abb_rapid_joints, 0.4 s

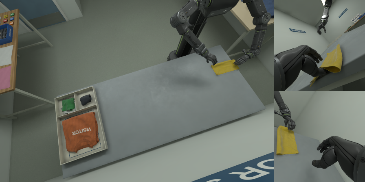R joints 109 58 -141 112 116 6 -28, 515 -174 192, 25 28 -93, 63 68 37, 34, tips 12 16 105, 18 63 105, 3 63 105, -11 63 102, -23 65 92. L joints 44 41 -84 53 2 60 48, 513 170 29, 21 -68 -70, -21 67 -71, 25, tips 13 -19 105, 18 -56 105, 3 -57 105, -11 -57 102, -23 -62 92. Torso joints 797. Base. Camera 994 -907 1187, -36 2 -93, 23 97 -7
T_ROB_R: MoveAbsJ [108.6,58.2,-140.8,112.1,116.2,5.6,-28.4], vmax, fine, tool0;
T_ROB_R: g_MoveTo 34.1;
T_ROB_R: Set_thumb [12.2,16.0,104.6];
T_ROB_R: Set_index [17.7,62.5,105.4];
T_ROB_R: Set_middle [3.0,62.9,105.1];
T_ROB_R: Set_ring [-10.7,63.1,102.2];
T_ROB_R: Set_little [-23.3,64.8,91.7];
T_ROB_L: MoveAbsJ [44.1,40.8,-84.1,52.8,1.6,60.2,47.7], vmax, fine, tool0;
T_ROB_L: g_MoveTo 25.0;
T_ROB_L: Set_thumb [13.0,-18.9,104.6];
T_ROB_L: Set_index [17.7,-56.4,105.4];
T_ROB_L: Set_middle [3.0,-56.6,105.4];
T_ROB_L: Set_ring [-10.7,-56.9,102.2];
T_ROB_L: Set_little [-23.1,-62.2,92.0];
Set_torso [797.3];
Set_base [0.0,0.0,0.0];

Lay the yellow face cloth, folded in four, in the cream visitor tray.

T_ROB_R: g_MoveTo 34.2;
T_ROB_R: Set_thumb [12.3,15.8,104.6];
T_ROB_R: Set_index [17.7,62.6,105.4];
T_ROB_R: Set_middle [3.1,63.0,105.1];
T_ROB_R: Set_little [-23.3,65.0,91.7];
T_ROB_L: MoveAbsJ [43.7,40.0,-84.0,50.4,1.6,61.8,47.3], vmax, fine, tool0;
T_ROB_L: g_MoveTo 10.6;
T_ROB_L: Set_thumb [13.0,-26.7,104.6];
T_ROB_L: Set_index [17.7,-48.4,105.4];
T_ROB_L: Set_middle [3.0,-48.6,105.4];
T_ROB_L: Set_ring [-10.7,-48.9,102.3];
T_ROB_L: Set_little [-23.2,-54.6,92.1];
